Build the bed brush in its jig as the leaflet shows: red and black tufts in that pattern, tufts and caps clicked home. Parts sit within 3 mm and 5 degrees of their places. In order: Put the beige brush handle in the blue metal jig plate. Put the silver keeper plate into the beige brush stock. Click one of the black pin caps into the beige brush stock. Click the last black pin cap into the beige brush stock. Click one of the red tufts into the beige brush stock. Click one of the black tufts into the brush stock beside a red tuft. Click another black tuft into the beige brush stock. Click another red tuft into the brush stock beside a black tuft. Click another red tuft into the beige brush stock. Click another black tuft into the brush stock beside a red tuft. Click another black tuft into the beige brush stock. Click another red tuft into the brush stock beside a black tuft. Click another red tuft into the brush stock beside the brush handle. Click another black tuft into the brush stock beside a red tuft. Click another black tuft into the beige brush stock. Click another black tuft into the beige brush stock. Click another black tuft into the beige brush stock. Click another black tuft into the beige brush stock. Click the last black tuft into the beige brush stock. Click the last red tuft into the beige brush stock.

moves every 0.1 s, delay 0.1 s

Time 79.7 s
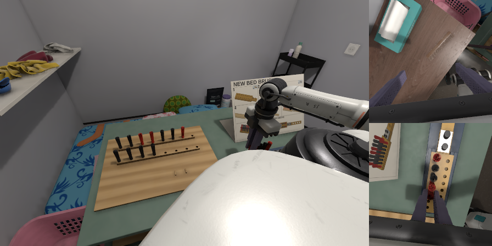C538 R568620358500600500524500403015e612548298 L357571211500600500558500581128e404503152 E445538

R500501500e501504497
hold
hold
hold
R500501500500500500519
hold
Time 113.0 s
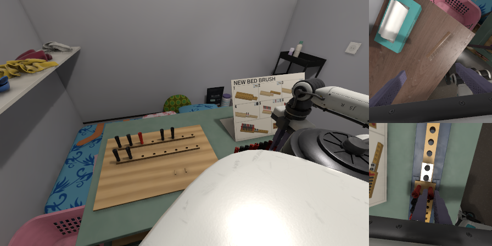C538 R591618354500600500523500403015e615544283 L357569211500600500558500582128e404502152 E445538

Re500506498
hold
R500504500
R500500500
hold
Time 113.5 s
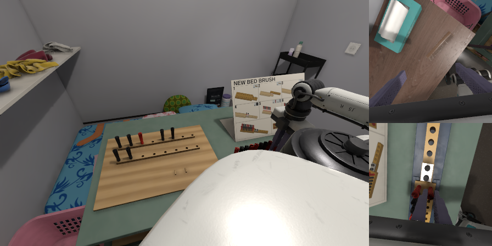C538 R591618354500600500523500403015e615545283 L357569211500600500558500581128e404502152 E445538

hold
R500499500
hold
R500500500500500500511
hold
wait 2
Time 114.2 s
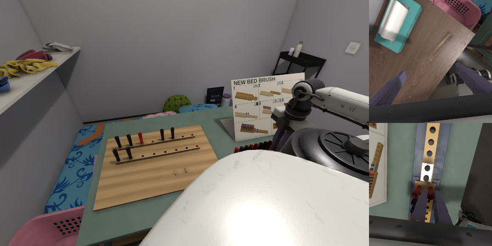C538 R591618354500600500523500403025e615544283 L357569211500600500558500582128e404502152 E445538

R500498500
R500490500
R499481500
R493478502
R484480505e499497510
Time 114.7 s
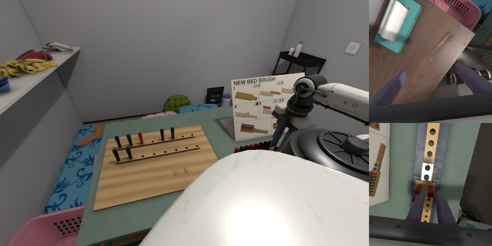C538 R591614354500600500523500403026e615543283 L357569211500600500558500581128e404502152 E445538

R466486511e496499525
R448490517e492500539
R438494520e487498549
R436497520e482498552
R435499520e476499554
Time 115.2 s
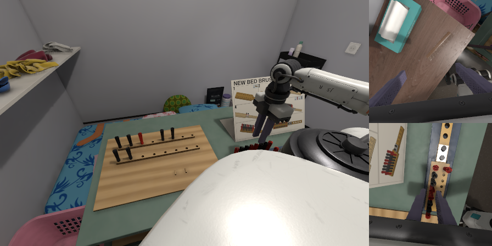C538 R573607360500600500523500403026e611541299 L357569211500600500558500581128e404503152 E445538

R435500521e471500552
R435501521
R435501521
R435501521
R435501521
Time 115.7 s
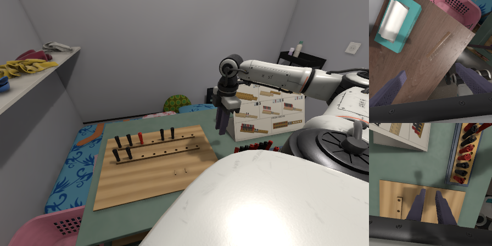C538 R533606373501600500523499403026e593540329 L357569211500600500558500581128e404502152 E445538

R435503521
R436504521
R439506520
R445508518e449500518
R460511513e461500511
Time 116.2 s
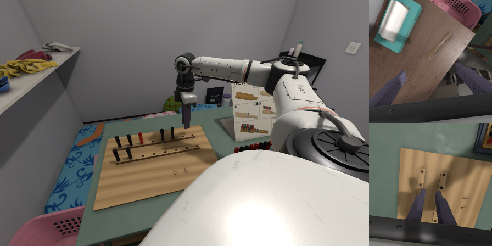C538 R498608384501600499523499403026e563540348 L357569211500600500558500582128e404502152 E445538

R475514509e476502505
R489519506
R498521503
R501519501
R501515500
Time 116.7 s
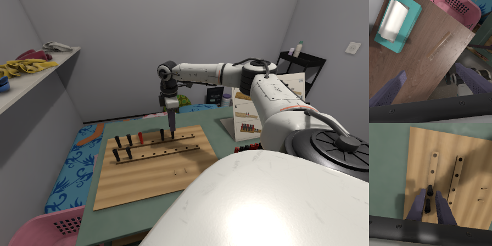C538 R485616388501600500523499403026e549541351 L357569211500600500558500582128e404502152 E445538

R500509500
hold
hold
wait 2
R501500500500500500486
hold
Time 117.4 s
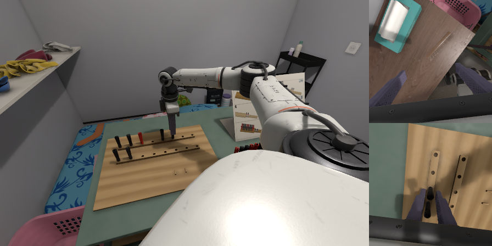C538 R485621388500600500523500403026e549543351 L357569211500600500558500582128e404502152 E445538

R500500500
hold
hold
hold
R500494500
R500484500
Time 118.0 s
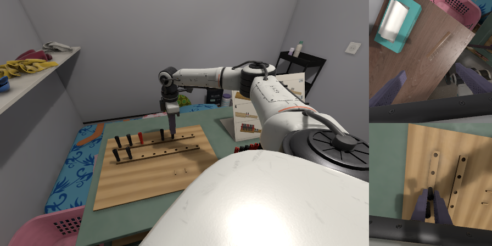C538 R485621388500600500523500403016e550543351 L357569211500600500558500581128e404502152 E445538

R506474498
R516466494
R531467489
R548474483
R558481479
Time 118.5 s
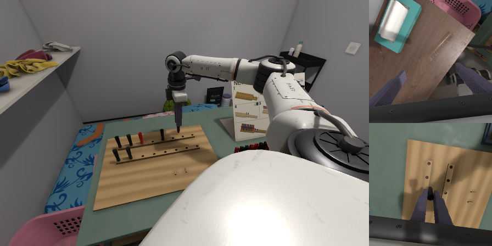C538 R495606385500600501523501403016e559539349 L357569211500600500558500582128e404502152 E445538

R562486478
R562488477
R562489477e549505464
R563489477e545508460 Le500502500
R563489478e540509457
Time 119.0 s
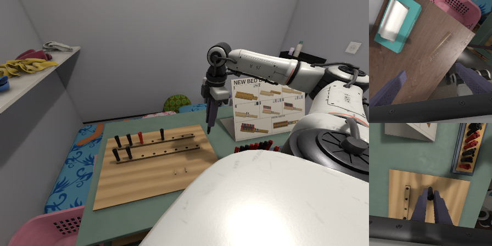C538 R529597372500600501523501403016e589539333 L357569211500600500558500582128e404502152 E445538

R562490478e537506453
R563491477e534493449
R563492477e530476444 Le500501501
R563493477e523477444
R558503480
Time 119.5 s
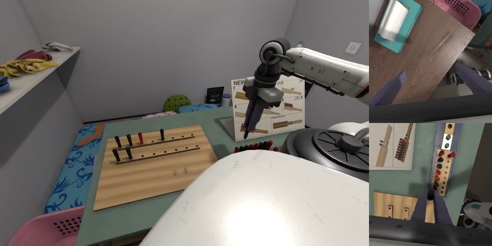C538 R564593360500600501523501403016e609538305 L357569211500600500558500582128e404502152 E445538

R550520483
R537534487
R521541492e504512482
R509537497
R503526499
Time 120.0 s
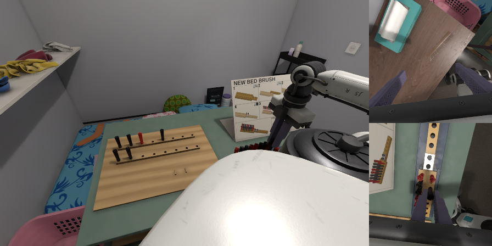C538 R584608352500600500523500403016e615539284 L357569211500600500558500581128e404503152 E445538

R501515500
hold
hold
hold
hold
R503501500500500500490
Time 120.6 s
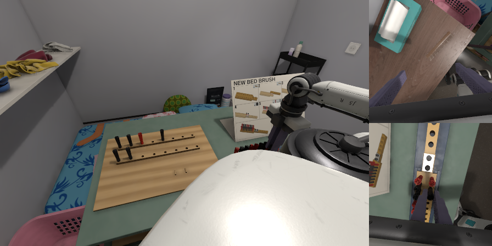C538 R584614352500600500523500403016e615540284 L357570211500600500558500582128e404503152 E445538

R506502501
R504503501
R501505501
R500506500
R500507500
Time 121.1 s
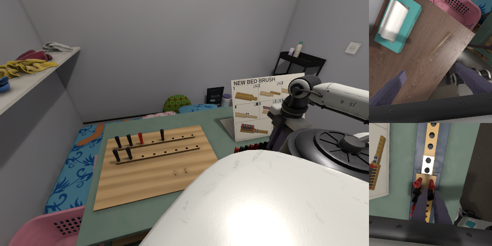C538 R586616352500600500523500403015e615540283 L357570211500600500558500582128e404503152 E445538

R500508500
R500509500e500505500
R500509500e500507499
R500509500
R500509500
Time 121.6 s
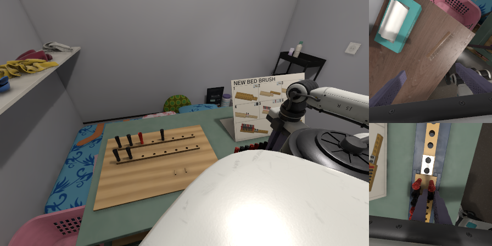C538 R586619353500600500523500403015e615542284 L357569211500600500558500581128e404503152 E445538

R500508500
R500504500
R500501500
R500500500
hold
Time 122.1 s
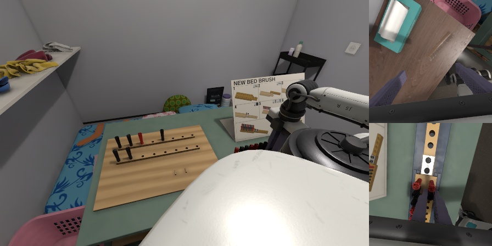C538 R586619352500600500523500403015e615542284 L357570211500600500558500582128e404503152 E445538

hold
R500500500500500500511
hold
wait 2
R500495500
R500486500
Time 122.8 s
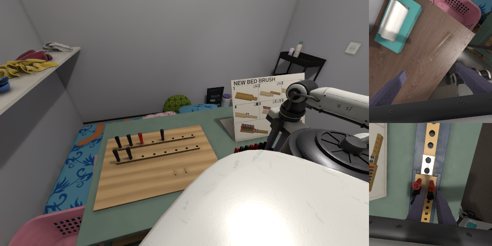C538 R586619352500600500523500403026e615542284 L357569211500600500558500582128e404502152 E445538

R497480500
R492480500
R479483501e499500510
R460487501
R445491501
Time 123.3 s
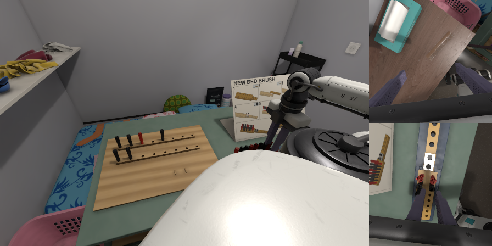C538 R581609353500600500523500403026e614539285 L357569211500600500558500582128e404502152 E445538

R439494501e490499540
R437496502e485502546
R436498502e481502549
R435499501e474501551
R435499501e468500552
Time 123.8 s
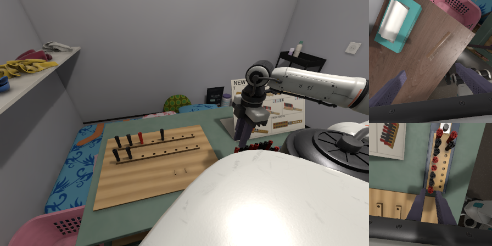C538 R548606354501600500523500403026e607539308 L357569211500600500558500582128e404502152 E445538

R436499502e462500550
R436499502e457501547
R436500502
R436501502
R436501502
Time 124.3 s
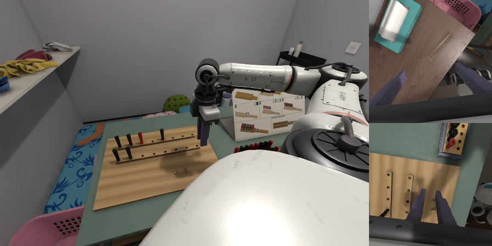C538 R513605355501600500523500403026e585539336 L357569211500600500558500582128e404502152 E445538

R436501502
R436501502e442500522
R436502502e440498516
R435503502e440500510
R436505502e439501505
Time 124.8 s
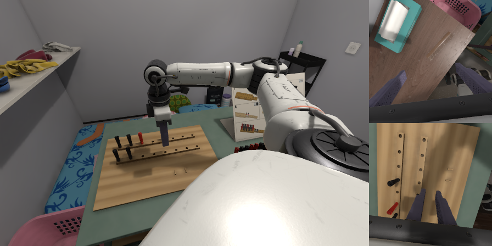C538 R477606356501600500523499403026e551540351 L357569211500600500558500581128e404502152 E445538

R439506502
R444507502
R455510502
R469513503
R483514503
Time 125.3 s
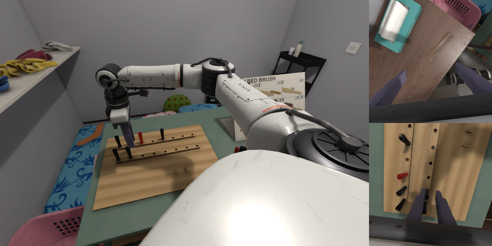C538 R446609357501600499523499403026e520541350 L357569211500600500558500582128e404502152 E445538

R494512502
R500512502
R501515501
R500515500
R500512500
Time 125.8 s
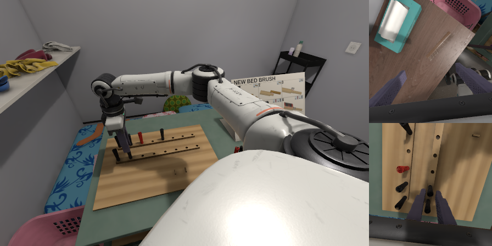C538 R441617357500600500523500403026e515544349 L357569211500600500558500581128e404502152 E445538

R500508500
R500504500
hold
hold
R500500500500500500486
hold
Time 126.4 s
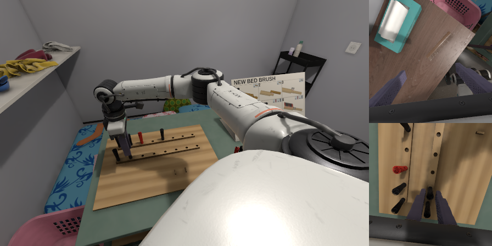C538 R441621357500600500523500403026e515546349 L357569211500600500558500582128e404502152 E445538

hold
hold
R500498500
R500489500
R502479500
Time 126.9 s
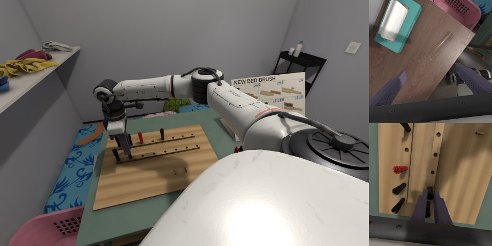C538 R441620357500600500523500403016e515546349 L357569211500600500558500582128e404502152 E445538

R511471500
R524467500
R542471499
R557479498
R564486497
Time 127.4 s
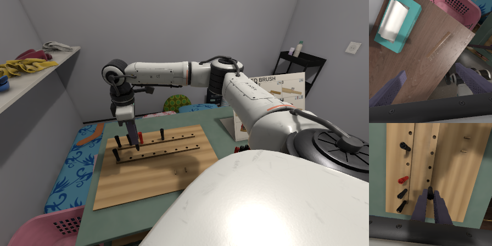C538 R455605357499600501524501403016e527540352 L357569211500600500558500582128e404502152 E445538

R566490497
R567492497
R567492497
R566492497
R566492497
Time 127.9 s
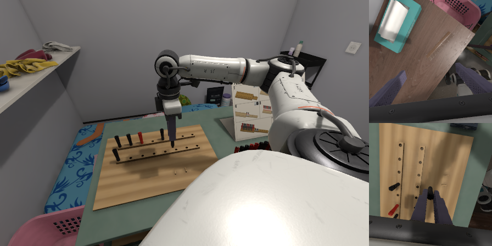C538 R491599355499600501523501403016e563539348 L357569211500600500558500582128e404502152 E445538

R567492497
R567492498
R567492498e550504456 Le499500500
R567492497e545507452
R566493497e540503449
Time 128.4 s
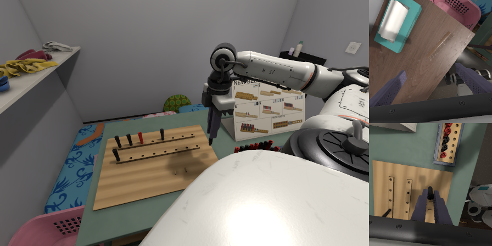C538 R528595353499600501523501403016e594540328 L357569211500600500558500582128e404503152 E445538

R566495497e534490445 Le500500500
R567498498e529484443
R566503498e521491447
R562514498e515501453
R555526498e510506461
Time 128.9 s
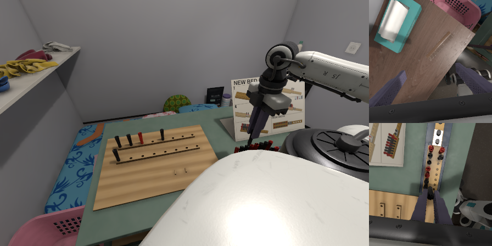C538 R564594351500600500523500403016e612537297 L357569211500600500558500582128e404503152 E445538

R539535499e506507474
R521538499e502507486 Le500501500
R509530500e501505494
R502520500e500503499
R500510500e500502500
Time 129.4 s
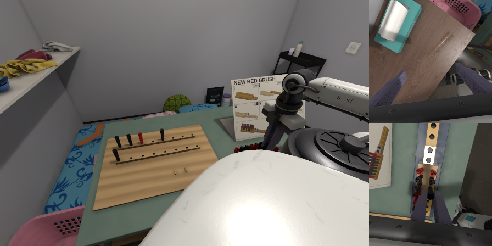C538 R579611351500600500523500403016e614540285 L357569211500600500558500582128e404502152 E445538

hold
hold
hold
R503500501500500500490
R505502501
R504504500
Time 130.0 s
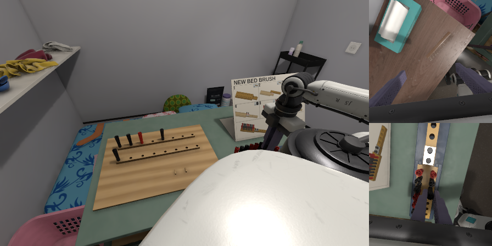C538 R580613351500600500524500403016e614540285 L357569211500600500558500582128e404503152 E445538

R502505500
R500506500
R499507500
R500508500
R500509500
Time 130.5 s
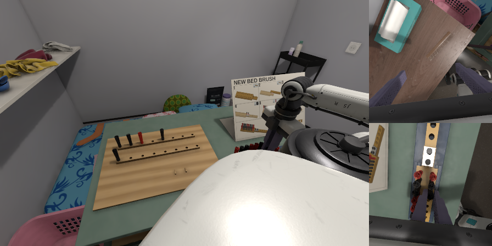C538 R580616351500600500523500403015e614541285 L357569211500600500558500581128e404503152 E445538

R500509500
R500509500
Re500505499
hold
R500504500
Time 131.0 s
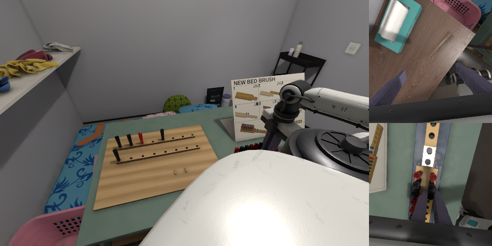C538 R580619351501600500523500403015e615542285 L357569211500600500558500581128e404503152 E445538

R500500500
R500499500
hold
hold
R500499500500500500511
hold
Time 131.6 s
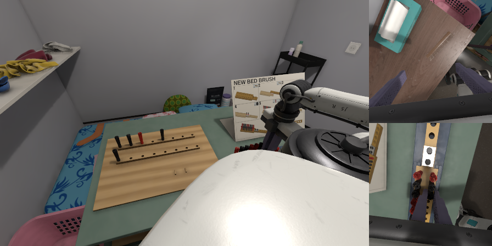C538 R580618351500600500524500403015e614542285 L357569211500600500558500582128e404503152 E445538

hold
hold
R500499500
R500490500
R499481500
R493478502e500498503
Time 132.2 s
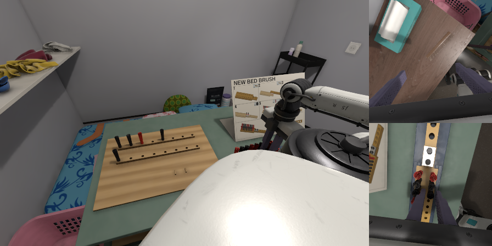C538 R580616351500600500523500403026e614541285 L357569211500600500558500581128e404503152 E445538

R483480505
R465486512
R447491517e489498546
R438494520e482500556
R435497520e475501558
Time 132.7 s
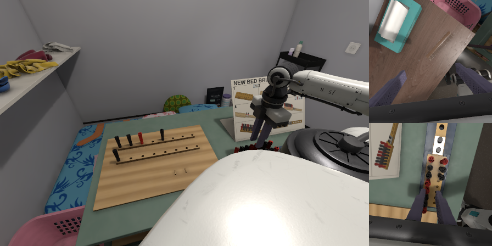C538 R565607356501600500523500403026e612540297 L357569211500600500558500582128e404503152 E445538

R434499520e469501557
R434500521e464500555
R434500521e458499551
R434501520
R435501521
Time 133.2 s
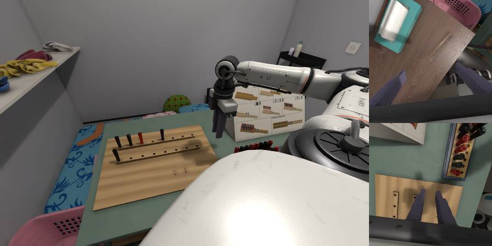C538 R529606367501600499523499403026e593539329 L357569211500600500558500582128e404503152 E445538

R435502521
R434503521
R435504521
R439506520e442500518
R445508519e447499511
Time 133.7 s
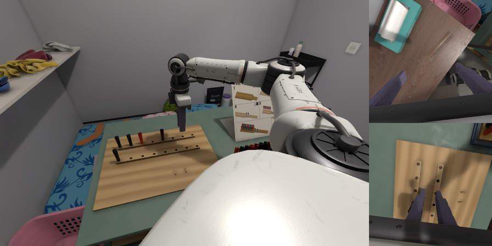C538 R493607379501600499523499403026e560540349 L357569211500600500558500581128e404503152 E445538

R459511515
R474514510
R488513506
R497512502
R500513501
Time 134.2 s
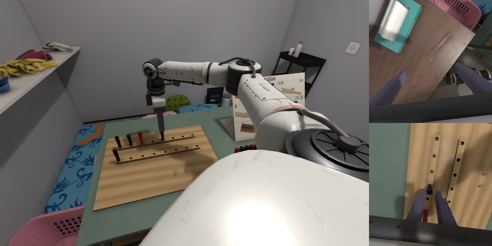C538 R473613385501600499523499403026e539541352 L357569211500600500558500582128e404503152 E445538

R501515501
R501514501
R500511500
R500506500
R500502500
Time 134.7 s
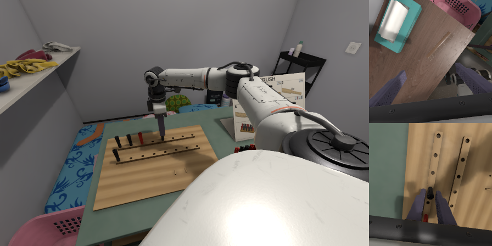C538 R473621385501600500524500403026e539544352 L357569211500600500558500581128e404503152 E445538

hold
hold
hold
hold
R500500500500500500486
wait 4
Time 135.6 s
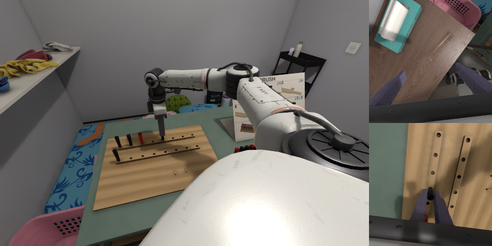C538 R473621386500600500523500403016e539544352 L357569211500600500558500582128e404503152 E445538

hold
R500494500
R500484500
R506473498
R517466494500500500500
R533467489
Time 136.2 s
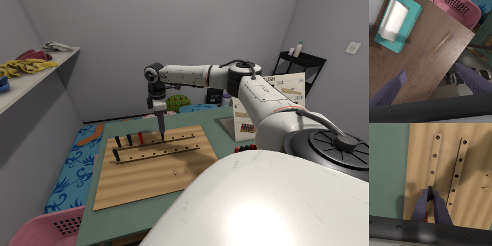C538 R474615385500600500523500403016e541542352 L357569211500600500558500582128e404503152 E445538

R549474483
R559481480
R563486478
R563489477
R563490477
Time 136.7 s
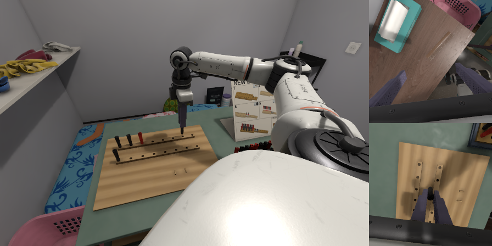C538 R501601376499600501524501403016e570539345 L357569211500600500558500581128e404503152 E445538

R563489478e553503464
R564489478e547506458
R563489478e544508454
R563490478e541503450
R563492477e537491445
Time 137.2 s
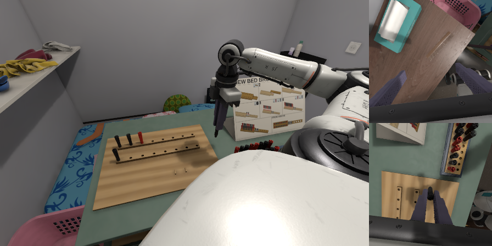C538 R535594363499600501523501403016e598541323 L357569211500600500558500581128e404503152 E445538

R564494477e531480439
R559503479e524481441
R551519482
R538534487
R523541493
